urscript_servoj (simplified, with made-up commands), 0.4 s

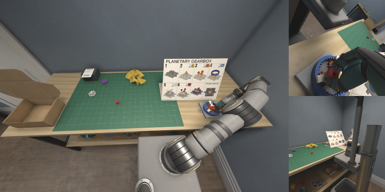R joints 65 57 17 47 4 110 -149, 325 -358 65, 0 0 -100, -14 99 0, 18, tips 13 23 104, 21 54 105, 5 54 105. Torso joints 451. Base. Camera 15 154 616, 61 -2 -79, -4 -100 0
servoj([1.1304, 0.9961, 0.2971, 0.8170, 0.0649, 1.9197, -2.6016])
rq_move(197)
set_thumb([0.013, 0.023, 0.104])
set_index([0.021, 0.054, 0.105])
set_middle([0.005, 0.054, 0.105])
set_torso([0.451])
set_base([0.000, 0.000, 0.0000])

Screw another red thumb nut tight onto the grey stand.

servoj([1.3120, 0.6927, 0.2576, 1.3277, 0.4440, 1.3867, -2.0389])
rq_move(244)
set_thumb([0.014, 0.034, 0.101])
set_index([0.020, 0.048, 0.104])
set_middle([0.005, 0.049, 0.103])
